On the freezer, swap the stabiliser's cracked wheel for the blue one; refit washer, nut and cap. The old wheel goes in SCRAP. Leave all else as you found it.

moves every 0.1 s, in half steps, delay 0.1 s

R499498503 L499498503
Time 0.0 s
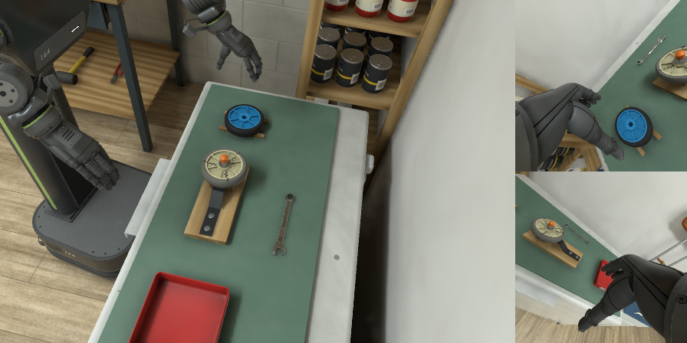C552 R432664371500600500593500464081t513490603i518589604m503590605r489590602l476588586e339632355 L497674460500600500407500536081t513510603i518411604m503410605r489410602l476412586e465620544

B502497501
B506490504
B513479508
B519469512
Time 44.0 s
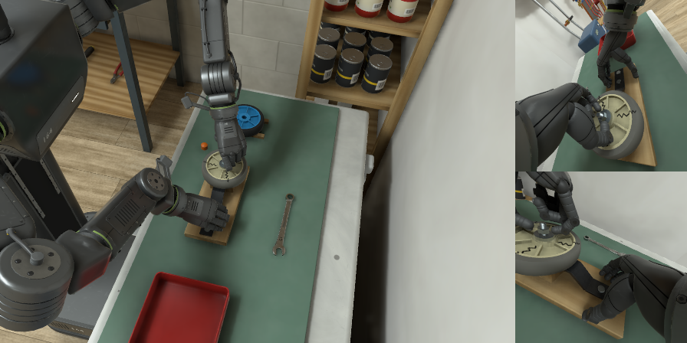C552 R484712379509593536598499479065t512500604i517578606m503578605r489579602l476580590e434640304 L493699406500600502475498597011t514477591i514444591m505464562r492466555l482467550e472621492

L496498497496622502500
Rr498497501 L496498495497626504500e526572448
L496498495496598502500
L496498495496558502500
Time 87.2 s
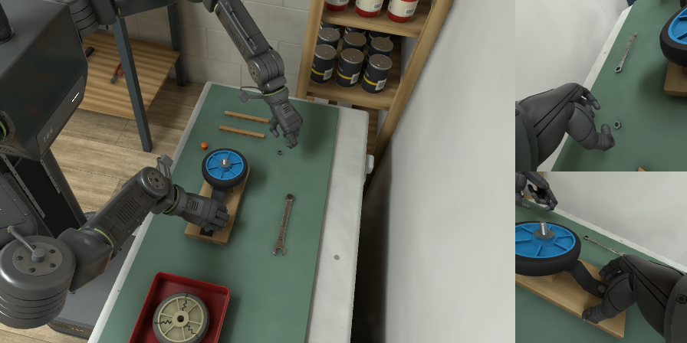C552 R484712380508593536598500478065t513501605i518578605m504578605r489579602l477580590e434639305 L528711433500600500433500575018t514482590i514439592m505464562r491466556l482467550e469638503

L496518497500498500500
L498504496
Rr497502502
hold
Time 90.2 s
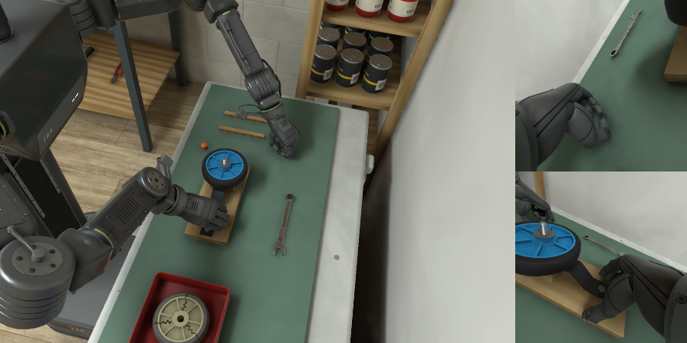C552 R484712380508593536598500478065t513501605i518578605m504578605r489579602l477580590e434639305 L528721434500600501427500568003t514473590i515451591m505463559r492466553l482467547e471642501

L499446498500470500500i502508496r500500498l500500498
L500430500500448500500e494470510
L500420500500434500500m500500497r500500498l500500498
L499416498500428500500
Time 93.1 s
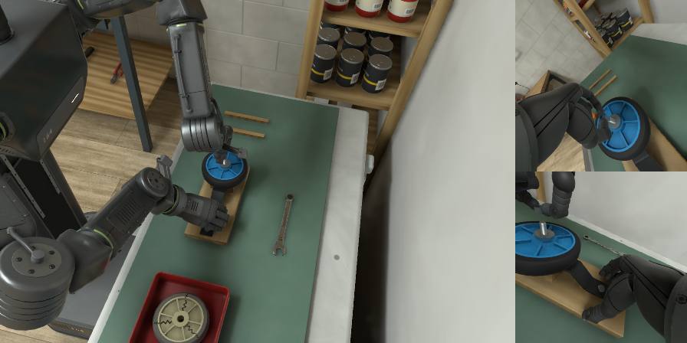C552 R483712380508593536598500478065t513501605i518578605m504578605r490579602l477580590e434639304 L491692406500600500479500402003t514473590i517451592m505462552r492466548l482466543e464602436

L500524500e514522502
L500518500e512518501
hold
hold
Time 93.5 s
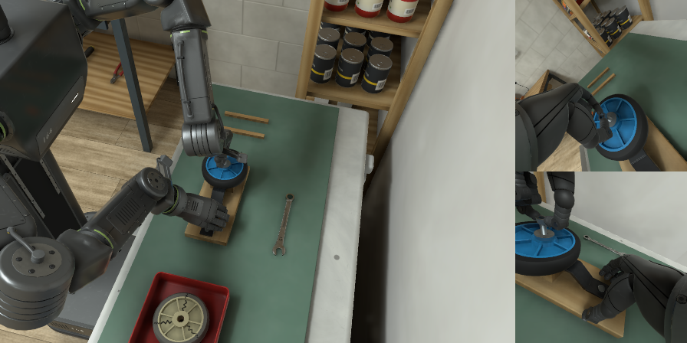C552 R483712380508593536598500478065t513501605i518578605m504578605r490579602l477580590e434639304 L491696406500600500480500402003t516473590i515452591m505462552r492465547l481465542e466605437

hold
L501504502500502500500
L501504502500506500500
Rr495500502 L501504502500508500500
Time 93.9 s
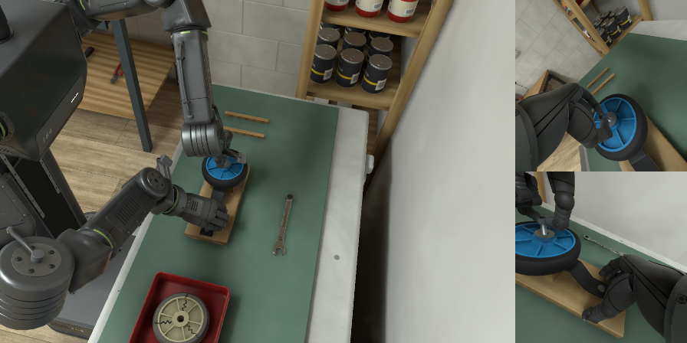C552 R483712380508593536598500478065t513501605i518578605m504578605r490579602l477580590e434639305 L491696406500600500479500402003t516473590i515452591m505462552r492465547l481465542e466605437

L501504502500508500500e505504506
hold
Rr495501501
hold
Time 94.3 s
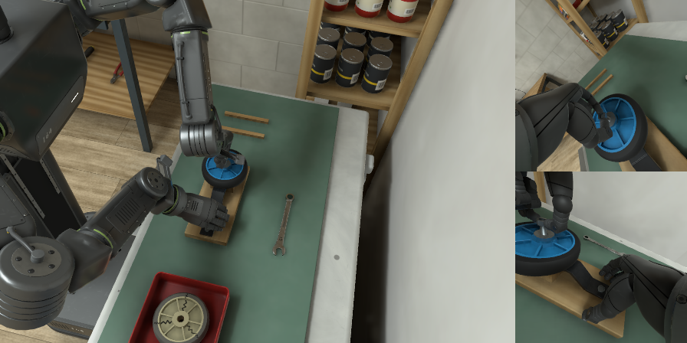C552 R484712379509593536598499478065t513501605i518578605m504578605r489578603l477580590e434639305 L492697406500600500475500403003t516473590i515452591m505462552r492465547l481465542e467605437

Rr495501500
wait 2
L500504500
L500508500
L500514500
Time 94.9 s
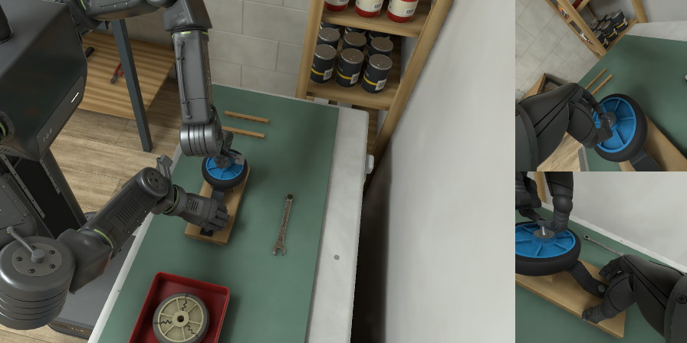C552 R484712380508593536598500478065t513501605i518578605m504578605r489579602l477580590e434639305 L492697406500600500475500403003t516473590i515452591m505462552r492465547l481465542e467605438

L500514500500502500500e508514503
L500510500500506500500e508512507
L500506500500516500500e509508514
L501502502500538500500e512506525
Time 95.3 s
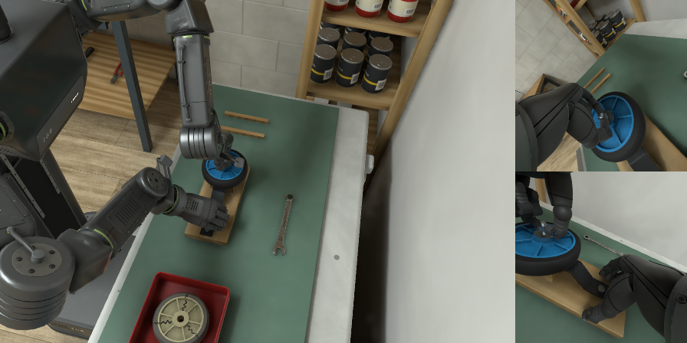C552 R484712380508593536598500478065t513501605i518578605m504578605r489579602l477580590e434639305 L492699406500600500474500403003t516472590i515452591m505462552r492465547l481465542e468607438

L501502502500562500500
L503500501500594500500
Rr496501501 L503500501500618500500t499492496i501507497r500499500
L502498499500636500500e512484585
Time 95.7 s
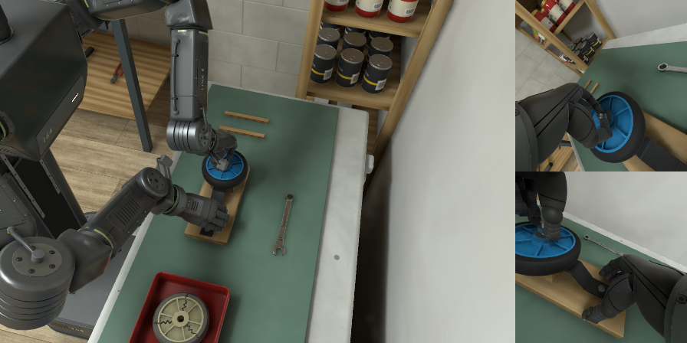C552 R484712380508593536598500478065t513501605i518578605m504578605r489579602l477580590e434639305 L492699407500600500438500422003t516472591i515452591m505462552r492465547l481465542e469606442

L502498499498642501500e531520629
L502500499498644501500e535544656
L501500497498642501500e530568672
Rr496501500 L501498497497642499500e514580671
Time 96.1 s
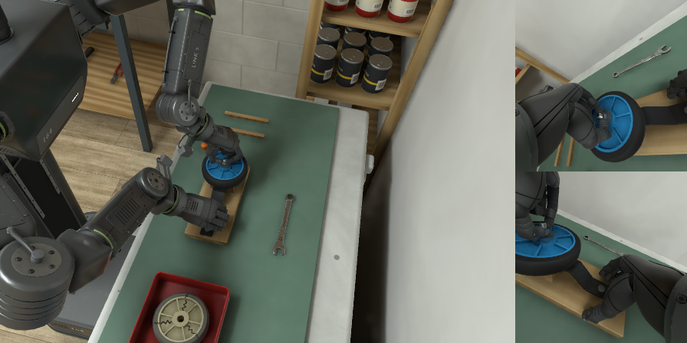C552 R484712380508593536598500478065t513501605i518578605m504578605r489579602l477580590e434639304 L492699406499600500400499493003t514472590i515452591m505462552r492464547l481465542e473607460

L501498497499642498500e499578658
L502500499499644498500e486556624
L499502498497642499500
L498500496496622500500
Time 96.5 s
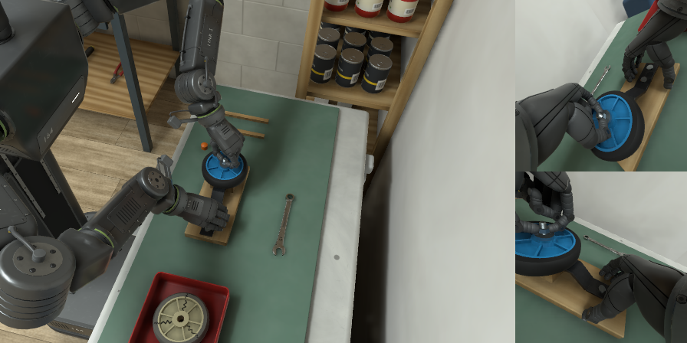C552 R484712380508593536598500478065t513501605i518578605m504578605r489579601l477580590e434639304 L492699406499600502428498570003t514472590i515451591m505462552r492464547l481465542e474619486

Rr496501501 L503498496496596500500e491470495
L505496496495576498500e502526514
Rr496501502 L504496494497574499500t503494497i502509495e511596541
L501498497497596499500e516640539
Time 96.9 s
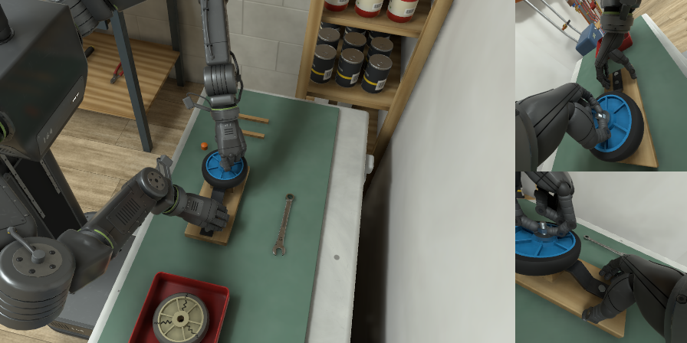C552 R483712380508593536598500478065t513501605i518578605m504578605r489579601l477580590e434639305 L492699406500600501478499598003t514472590i515452591m505462552r492464547l481465542e472616489

Rr497500502 L499498498498620501500
L497498499499636503500t500491496i501506496
L495498498497644504500e530564424
L494498496497646504500e532526396
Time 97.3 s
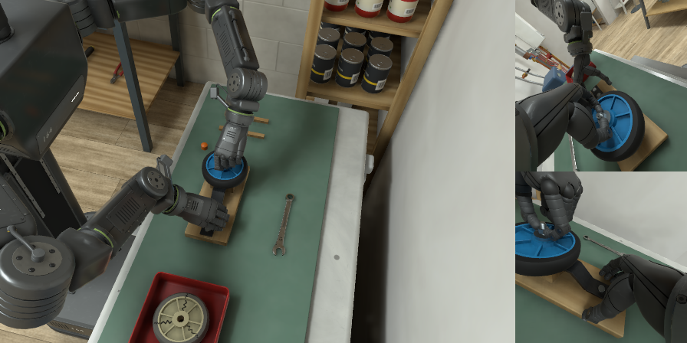C552 R484712379508593536598500478065t513501605i518578605m504578605r489579603l477580590e434639304 L492700405501600502544498590003t515472590i516452591m505462552r492464547l481465542e475637491

L494498496496638502500e526484379
L496496497498598501500
Rr497501500 L496496497500554500500e509474440
hold
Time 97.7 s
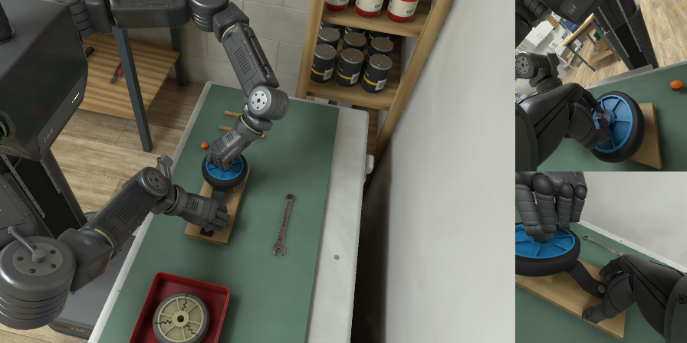C552 R484712379509593536598499478065t513501605i518578605m504578605r490578603l477580590e434639304 L492700405499600499592501539003t515473590i515452591m505462552r492464547l481465542e479638475

hold
L499498498
hold
Rr497501501 L499498498503498496500t500496498i500504498
L501498497503494496500t500501500i500501500
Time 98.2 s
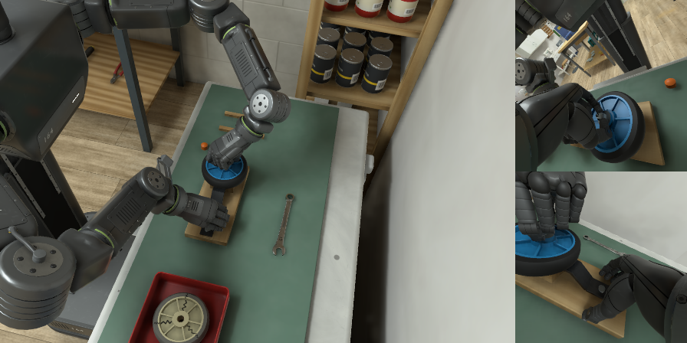C552 R484712380508593536598500478065t513501605i518578605m504578605r489579602l477580590e434639304 L492699405499600499594502535003t515473590i515452591m505462552r492464547l481465542e480637472

L501498497504480498500i500499500
L502498499502460499500t500501500i500498500
L503500501502432499500t500502500i500497500
L504500503502404499500t500503500i500497500e483476575
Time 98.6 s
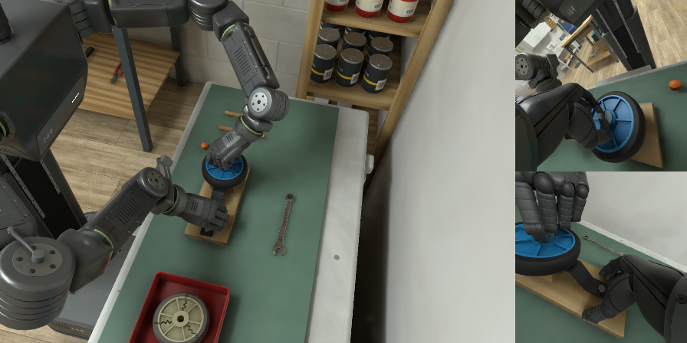C552 R484712379508593536598500478065t513501605i518578605m504578605r490579602l477580590e434639304 L492699405499600500590501544006t515475591i515451591m505462552r492464547l481465542e479636474

L504500503502386499500t499504500i499496500
Rr496501502 L502498504500376500500t499502500i499496500m500501503r500500501l500501501e472446576
L501498502497374499500t499500500m500501506r500502505l501502504
L501498502497374499500i500498500m500502506r500501504l500501503
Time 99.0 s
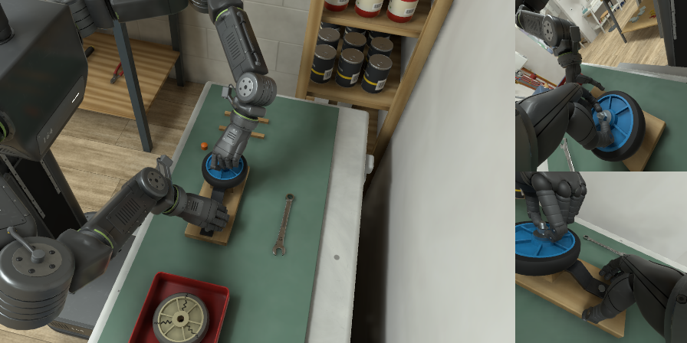C552 R484712379508593536598500478065t513501605i518578605m504578605r490579602l477580590e434639304 L493699405500600501549499587012t514479591i515446591m505463553r492464547l481465543e476631486

L500498500497390499500t500499500m500500505l501501505e473372471
L500496500496416500500m500500504r500502503e473374440
L498496501496442502500m500499503r500502503l500501503e478400435
Rr497500500 L497498504499456503500
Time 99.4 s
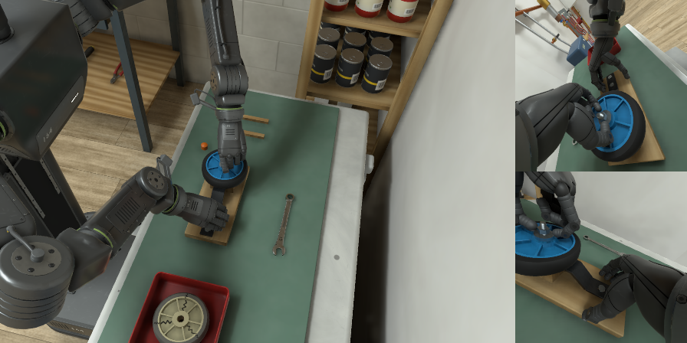C552 R483712380508593536598499478065t513501605i518578605m504578605r489579603l477580590e434639304 L493699405501600501485499599011t514478591i515444591m505464560r492466552l482467548e472612485

L496498502499462503500r500500502l500500501
L498498501500464500500
L502498499499462498500r500499501e513568558
L503498501499448498500e514580551
